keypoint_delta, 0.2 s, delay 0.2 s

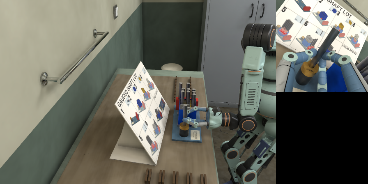R 192 640 948, -99 0 16, 16 -3 99, 7, tips 0 -21 146, 4 5 145, -6 5 145. Base. Camera 750, -1 47 88, 100 3 0

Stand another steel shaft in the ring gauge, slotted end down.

R500502500501501507499501493t500507498i493495496m507496496 B500500500
